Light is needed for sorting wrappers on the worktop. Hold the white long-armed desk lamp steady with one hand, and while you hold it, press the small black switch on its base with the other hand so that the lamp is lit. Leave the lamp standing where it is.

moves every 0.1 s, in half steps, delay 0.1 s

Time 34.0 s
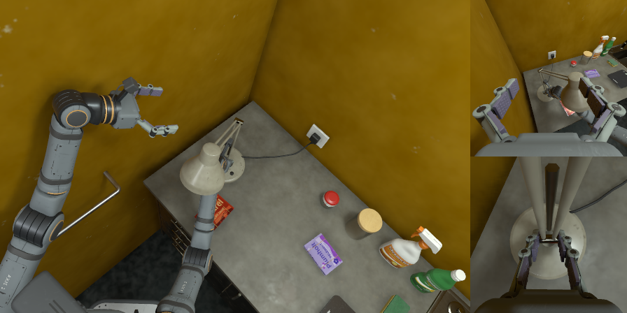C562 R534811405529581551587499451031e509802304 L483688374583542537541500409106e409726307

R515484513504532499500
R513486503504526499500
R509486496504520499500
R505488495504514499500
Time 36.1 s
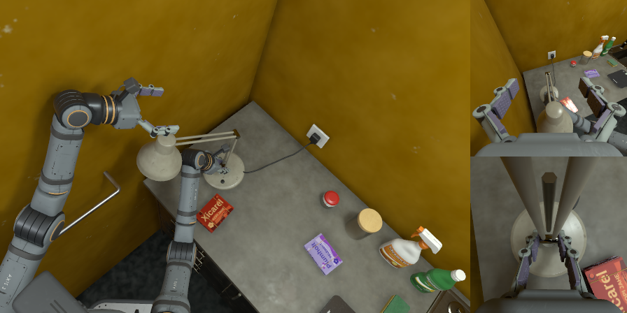C562 R530810394554579528546500411033e495803307 L484688374583542537540500409106e409726307

hold
R494502493
R499502496
L501500496
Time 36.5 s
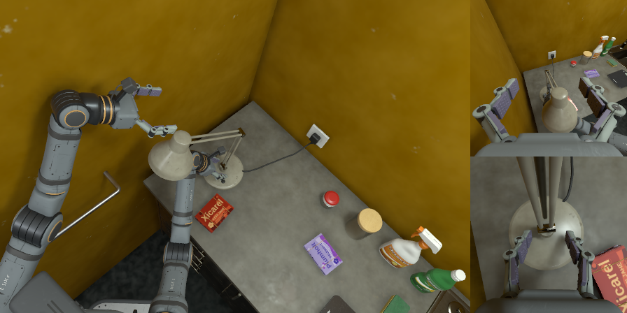C562 R528811393554580526544500410064e494803306 L483688374583542537540500409106e409726307

hold
hold
hold
L495498495
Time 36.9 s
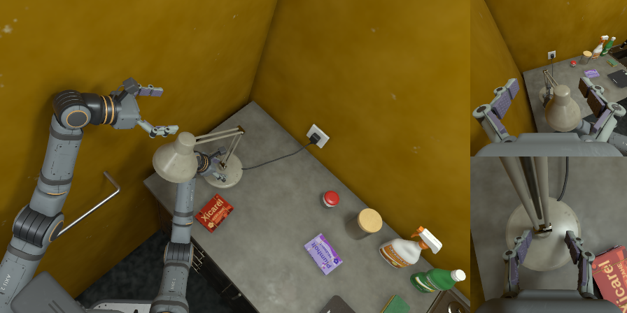C562 R528811393554580526543500410064e494803306 L483688374583542537540500408106e409726307

R500498498
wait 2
R493490493502504498500 L500500492500502498500
R486484491501510496500 L503500487498506498500
R478474484502516491500 L508500480495510497500
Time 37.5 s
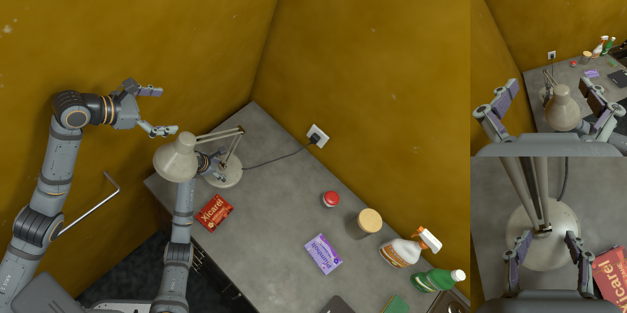C562 R527810393555580525542500409064e494803306 L484688373584541536540499408106e409726307

R474470481503520487469 L511500473493514495500
R474468475505524485500 L512500469493516493500
R478472472505528483460 L514502467493518493500
R488478470505528483460 L514502469493518493500
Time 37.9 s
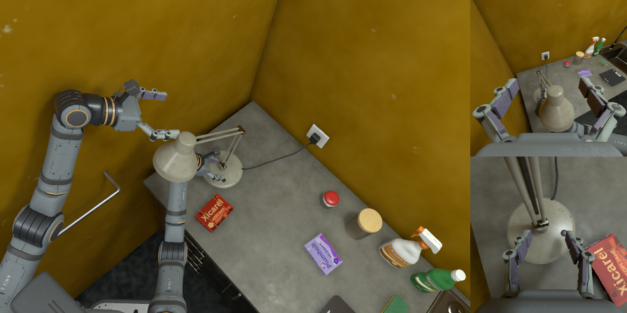C562 R524806390563575520531499405057e488803307 L486688369587540528532495406106e409726307

R495486468505528483460 L512502471493516493500
R504494469503526485460 L509500476493514495500
R508500470503524485468 L508500480495510495500
R511504473501520487500 L503498485
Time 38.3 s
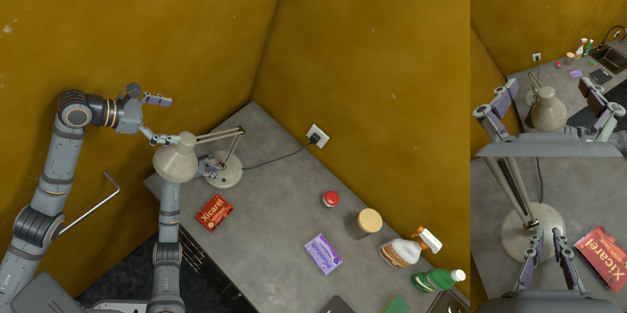C562 R524805386571570513519499402011e485803306 L488689366590539520525491404106e409726307

R512504477502516489500
L498498492500502500500
R504500491502506498500
hold
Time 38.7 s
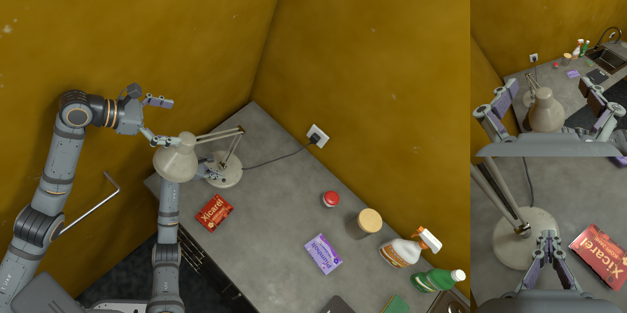C562 R525806383575566508511500401000e484804305 L489689365591538518523490403106e409727307

hold
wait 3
L497500496
L497504496
Re499500506 L497510496e498510502
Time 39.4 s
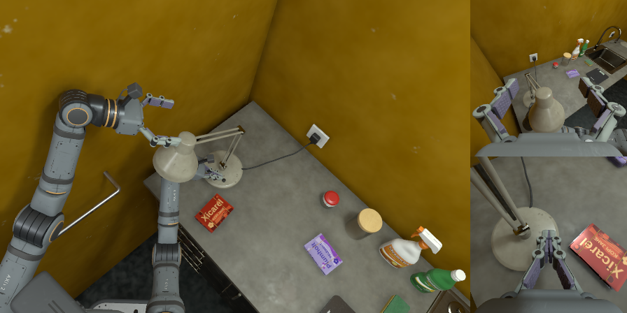C562 R526806383575566507510500400000e484804305 L489688365591538518523490403106e409726307

R498496498e500506508 L497518496e498518500
Re500512512 L497526496e498526498
Re499518515 L497534495e498534498
Re499522516 L497542495e498540498
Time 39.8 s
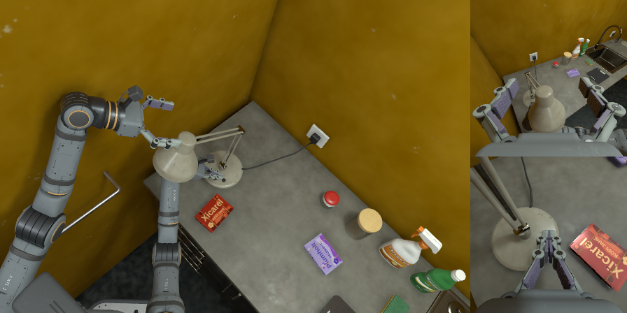C562 R526806383575566507510500400000e484805306 L489692365591538518523490403106e409728307

Re500524518 L497548495e498546498
Re500524520 L497552495e498550498
Re500524520 L495554497e498554498
Re500524520 L495556497e498554500
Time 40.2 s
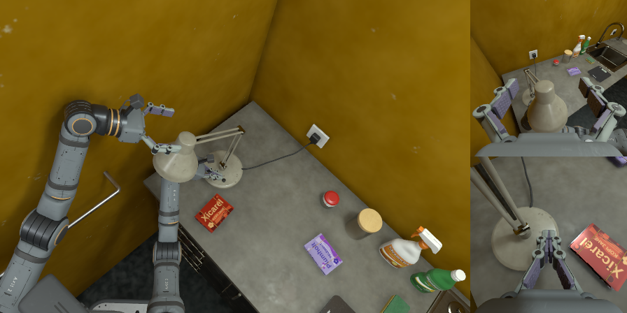C562 R526806383575566507510500400000e484809308 L489699365591538518523490403106e409736307

Re500524518 L495554497e498554498
Re502522518 L497552495e498550498
Re501518516 L497546495e498544498
Re501516514 L497540495e498538498
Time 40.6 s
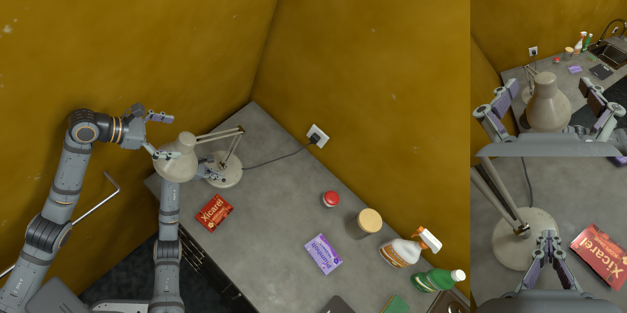C562 R526806383575566507510500400000e485814311 L488709365591538518523490403106e409746307

L497532495e498530498
R499500496 L497524496e498522500
Le498512500
hold
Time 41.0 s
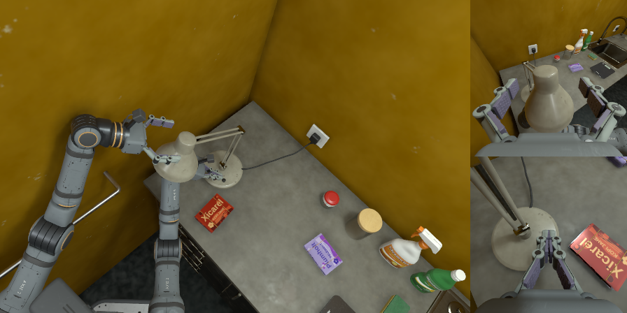C562 R526806383575566507510500400000e485816313 L488713365591538518523490403106e409750307

hold
R498498498
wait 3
L502504498499502496479
L508506500497502495471
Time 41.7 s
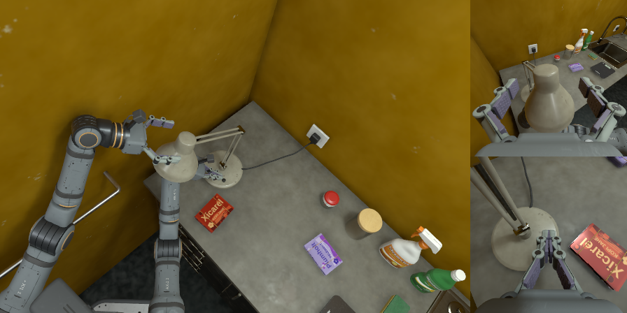C562 R526806383575566507510500400000e485816313 L488713365591538518523490403106e409751307

L515512505494504491500
L518514509494504489470
L518514507494504489500
L513512505496502491500
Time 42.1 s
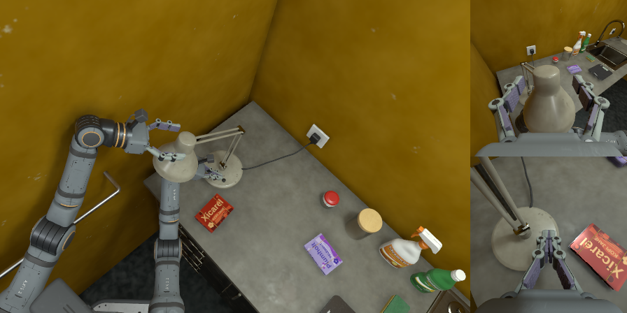C562 R526806383575566507510500400000e485816313 L491715366593535515521486403075e410753308

L507506503496502493500
L502502500
hold
L497500496500500500469
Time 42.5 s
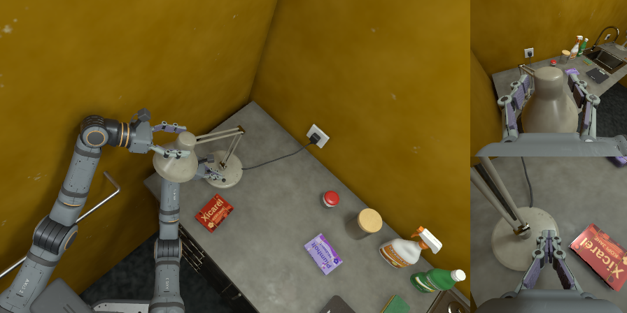C562 R526806383575566507510500400000e485816313 L493716367594532513519484403073e410754308

hold
hold
hold
hold
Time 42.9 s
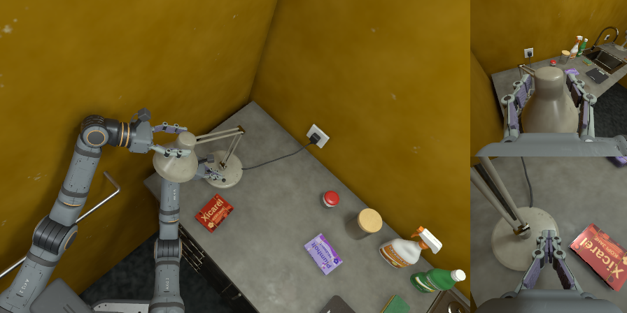C562 R526806383575566507510500400000e485816313 L493716368594532513519483403062e410754308

hold
hold
hold
R512506500500500498500
R525516501
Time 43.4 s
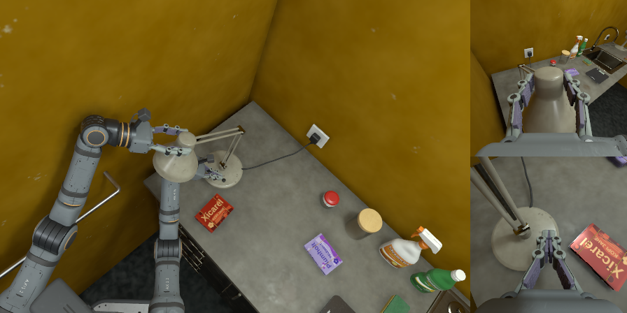C562 R526806383575566507510500400000e485816313 L493716368594532513519483403055e410754308

R531524502
R529524502
R520524500
R512524500
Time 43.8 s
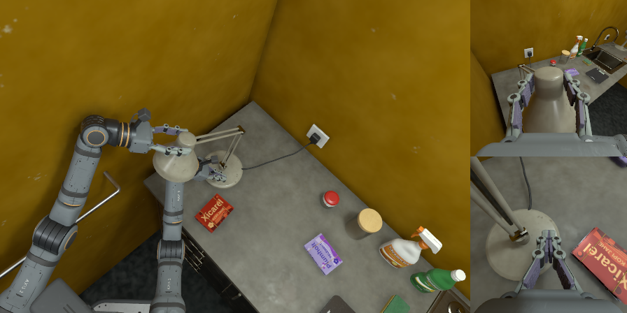C562 R530810384575565507510499400000e487818312 L493716368594532513519483403055e410754308

R504524499502500500500
R500522498
R500516498
R498508498
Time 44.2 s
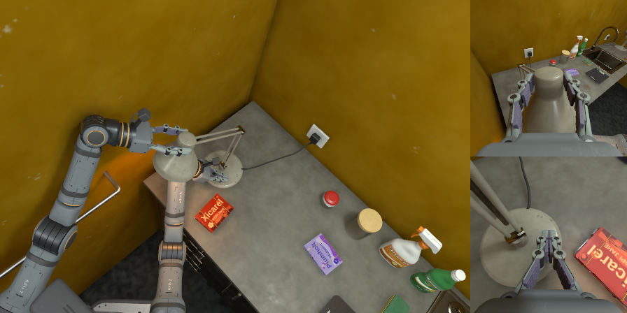C562 R531813384576565508510501400000e488820311 L493716367594532513519483403055e410754308

R495492497
R493476497
R489468498498494502500
R485468499498486502521
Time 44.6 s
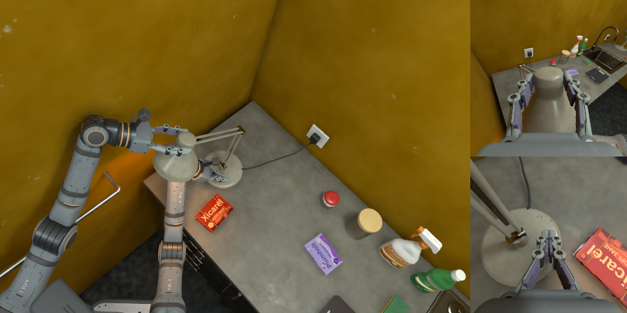C562 R531811384575565508510500401000e488819312 L493716368594532513519483403055e410754308

R482474500499474504500
R478480502497464505540
R477484507497458505540
R476486511497454507540
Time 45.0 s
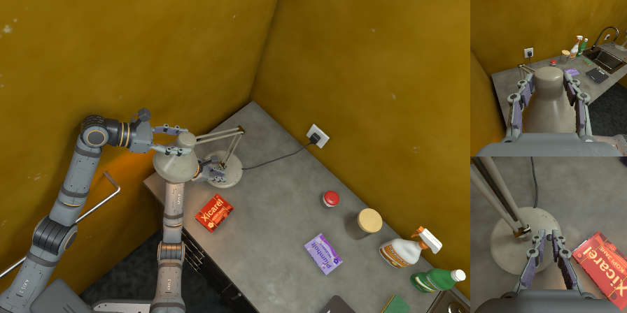C562 R528808384572567519526499403025e487821311 L493716368594532513519483403055e410754308

R477490517497454507539
R477492519497454507531
R480496522497456507500
R482496522499460506500
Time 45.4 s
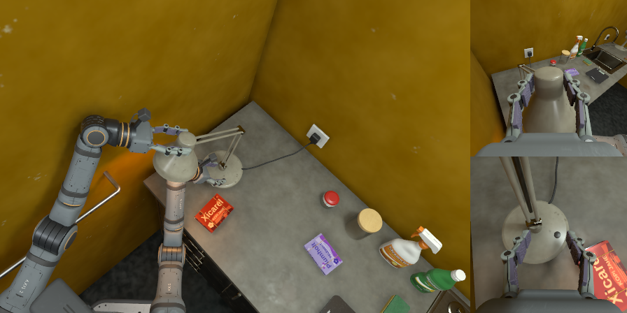C562 R525807387564570532546499411070e488823310 L493716368594532513519483403055e410754308

R486498521499466504500
R489500517499474504500
R492500510500482502500
hold
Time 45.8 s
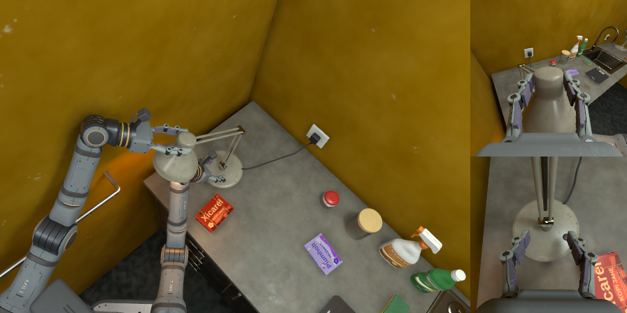C562 R523807391555572543562500422070e491824309 L493716368594532513519483403055e410754308

hold
R500498498500500500500
R500498498
hold
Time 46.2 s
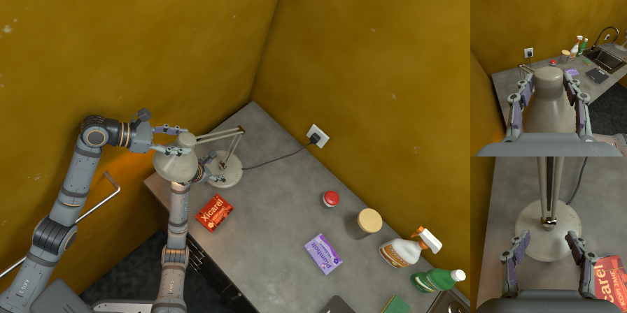C562 R523807391554572544563500423070e491824309 L493716368594532513519483403055e410754308

L497500496500500498525
hold
hold
L497498495502500500500
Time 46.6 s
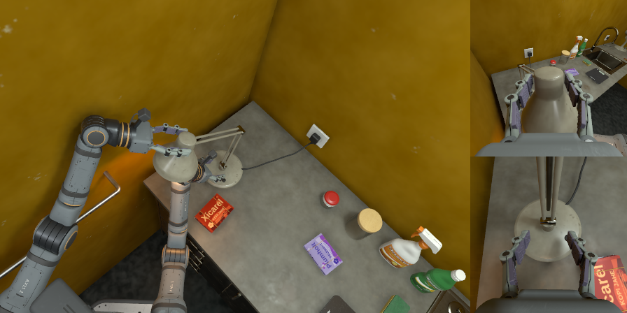C562 R523807391554572544563500422070e491824309 L493717368594532513519483403072e410754308

hold
L497498495
L495498495500500500519
L486492493503498505500
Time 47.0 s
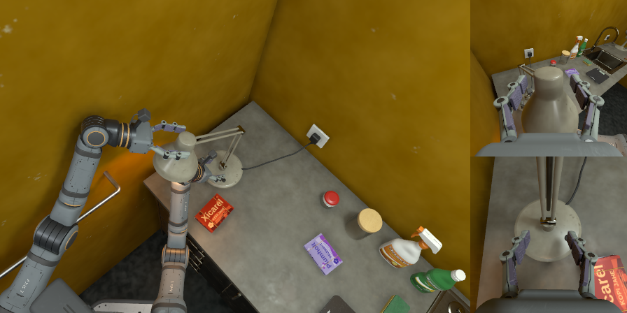C562 R523807391554572544563500422070e491824309 L493716367594532513519484403080e411754308

L477486486506496509526
L472480481507496513500
L472480481507496513500
L479486486
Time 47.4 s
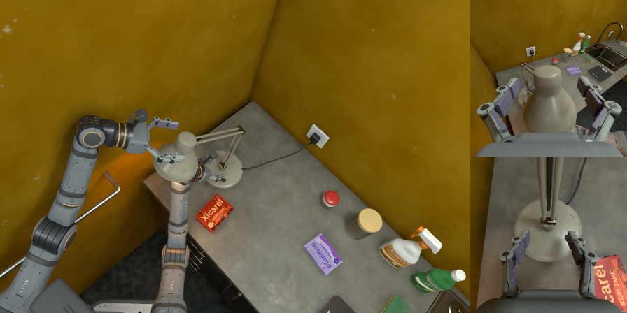C562 R523807391554572544563500422070e491824309 L490714366592536516522488403106e410752308

L488492490503498505500
hold
hold
hold
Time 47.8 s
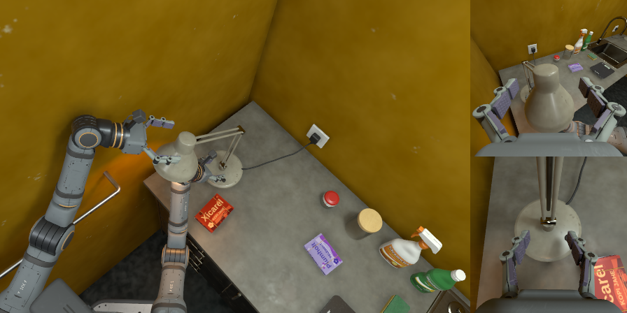C562 R523807391554572544563500422070e491824309 L489713365591538517523489403106e409751307

hold
L497496495
R498498498 L497492496
Re501494496 L497484496e498482498
R498500498e500490490 L495474497e498476500
Re501486485 L495464495e501470504
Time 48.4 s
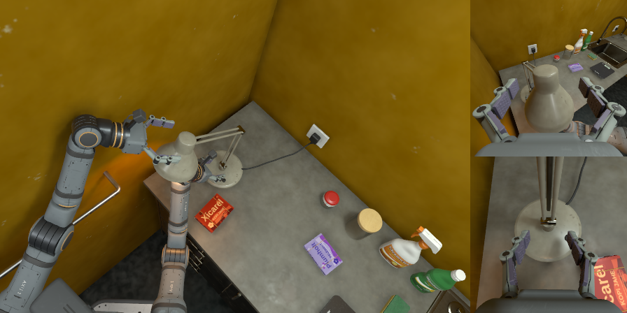C562 R523807391554572544563500422070e491824309 L489713365591538517523489403106e409750306

Re501482484 L497458495e500460502
Re500480482 L497452496e500452500
Re500476480 L497448496e500446500
Re501474477 L497444496e500444500
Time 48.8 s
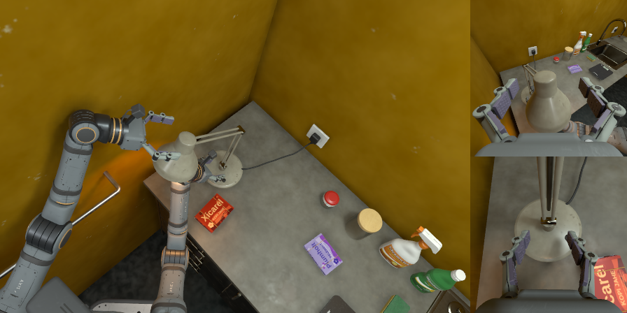C562 R523807391554572544563500422070e491822306 L488707365591538517523489403106e409744307

Re501472477 L497442496e500442500
Re501472477 L497444496e500444500
R499496496e500472480 L497446496e500446500
Re500474482 L497452496e500452500
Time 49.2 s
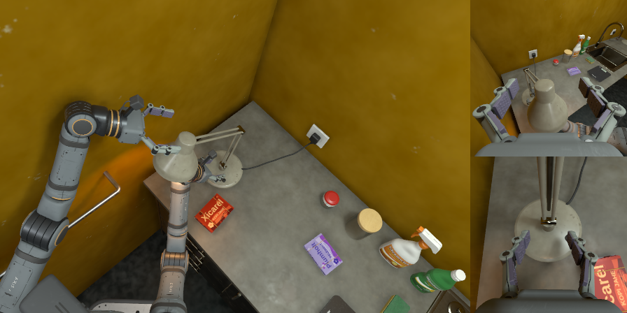C562 R523807391554572544563500422070e491817302 L489697365591538517523489403106e409734307

Re501476485 L497458496e498458500
R498496498e500480490 L497466496e498466500
Re501484494 L497474495e498474500
hold
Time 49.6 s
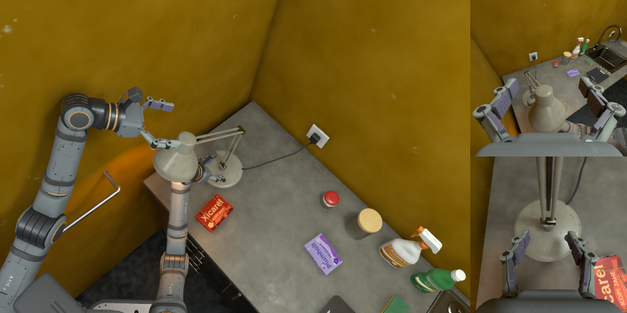C562 R523807391554572544563500422070e491813299 L489691365591538517523489403106e409728307

hold
hold
hold
R507500505498500502500
R519506514495500507491
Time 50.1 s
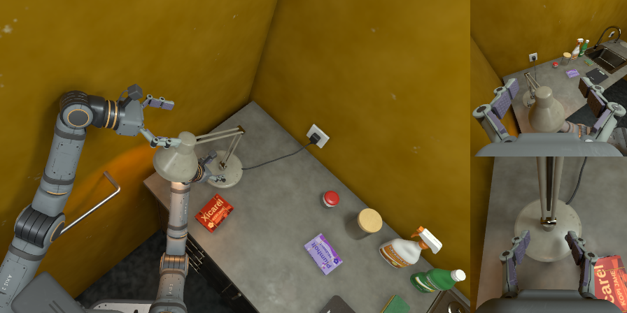C562 R523807391554572544563500422070e491813299 L489690365591538517523489403106e409727307

R532512526492500510500 L495498497
R537516531490500512486
R537516531490500512500
R530512525492500512500
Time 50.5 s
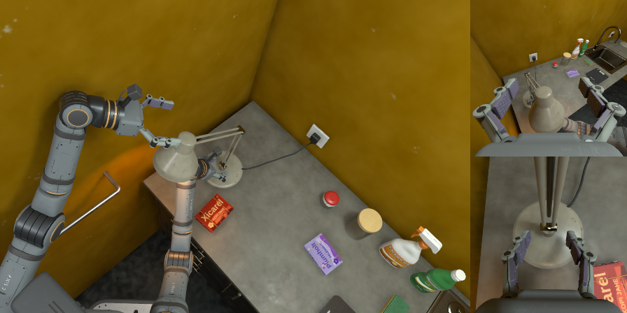C562 R527809394551576541563500422063e496809302 L488690365591538517523490403106e409727307

R519506514
hold
hold
R500496498500498500460
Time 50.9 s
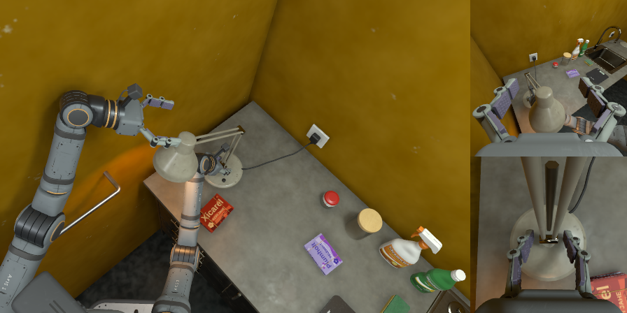C562 R531811398547579538563500422056e500805305 L489690365591538517523489403106e409727307

R498496498500500500460
R498496498500500500460
R498498498500500500460
R498498498500500500460
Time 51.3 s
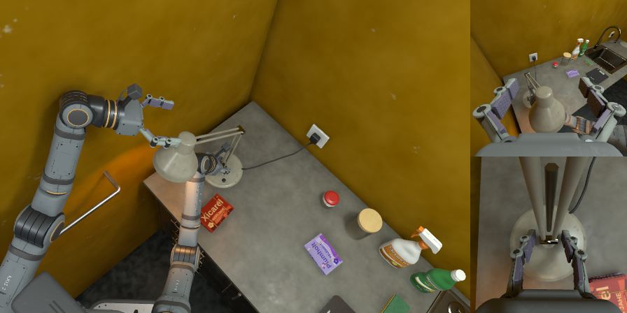C562 R531811398547580538563500422037e500805305 L488690365591538517523489403106e409727307

R498498498500500500469
R498496498
R498492498
R501486496
R511484492500506500500
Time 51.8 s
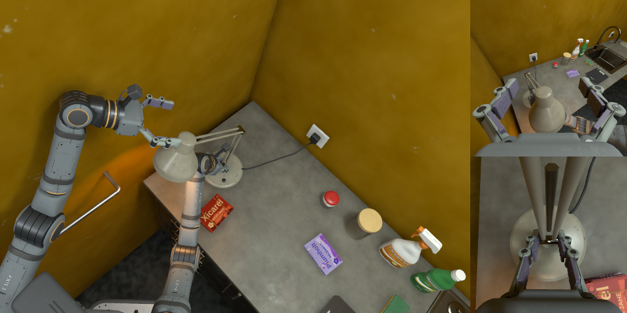C562 R531811398547580538563500422031e500805305 L489690365591538517523490403106e409727307

R526484487500516500500
R548484476502526498500
R565484466502534498500
R577486458502536498500
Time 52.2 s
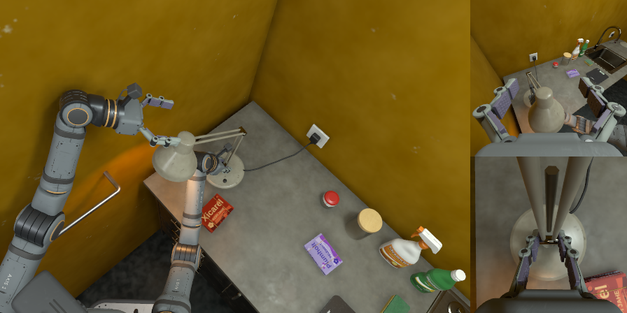C562 R534811397549580535558500419031e501804305 L488690366591538517523489403106e409727307

R584488454500534498500
R588490451500530498500
R590490451500524498500
R590490453502518498500
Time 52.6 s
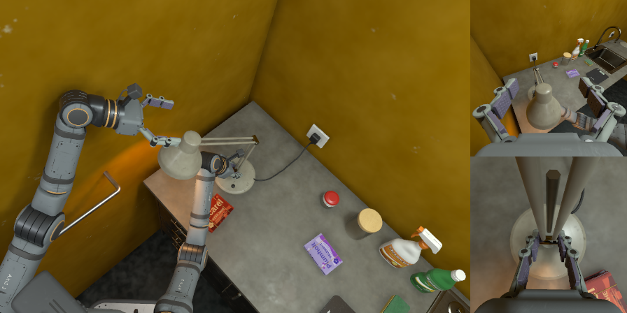C562 R547810390554580524540500408031e509803304 L488690366591538517523489403106e409727307

R590488453
R591488457
R592488459499498496500
R593488465499490496500
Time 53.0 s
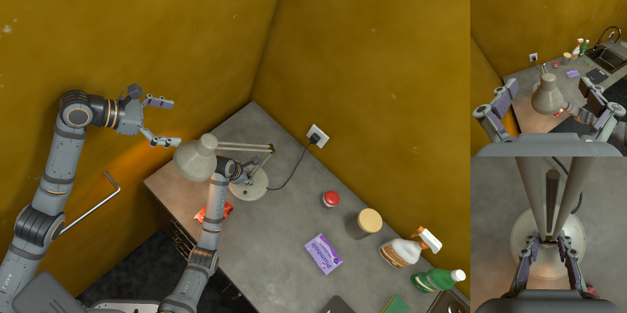C562 R559810385556580521534501406031e517803301 L488690366591538517523489403106e409727307

R594488470499482496500
R590488481501470496500
R582488491501460496500
R566488503501454496500
